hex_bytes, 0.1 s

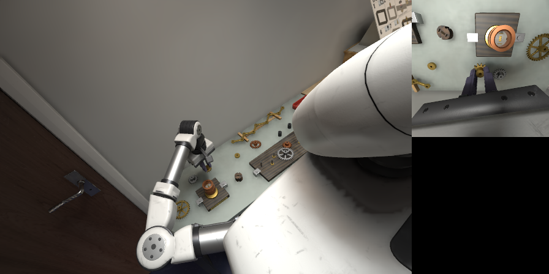R -166 641 485, 0 100 0, -71 0 -70, 16. Base. Camera 746, -18 68 71, 97 26 0

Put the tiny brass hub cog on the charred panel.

8987068067F17F581AFFF800800800
